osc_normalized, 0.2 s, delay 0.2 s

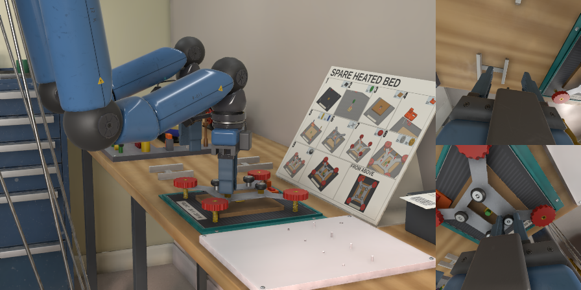R 416 -84 48, -1 0 -100, -57 -82 0, 23. L 447 226 75, 0 1 -100, -1 -100 -1, 64. Base. Camera -97 -1289 405, 37 91 -20, 93 -38 0

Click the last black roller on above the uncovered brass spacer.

[0.000, 0.000, 0.000, 0.000, 0.000, 0.000, 0.28, 0.000, 0.000, 0.000, 0.000, 0.000, 0.000, -0.35, 0.000, 0.000, 0.000]
